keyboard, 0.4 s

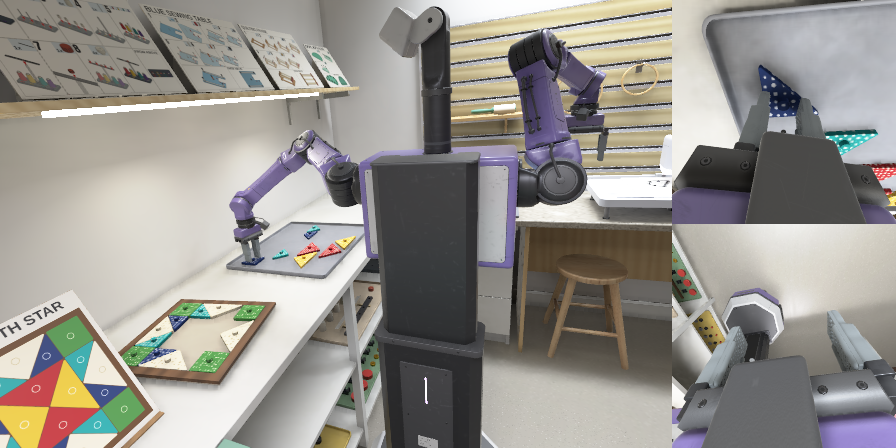R 708 241 1119, 0 100 0, 92 0 -40, 94. L -376 531 1301, 0 100 0, 62 0 79, 32. Base. Camera 564, -3 32 95, 99 11 0

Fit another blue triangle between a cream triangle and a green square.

L> f1 w1
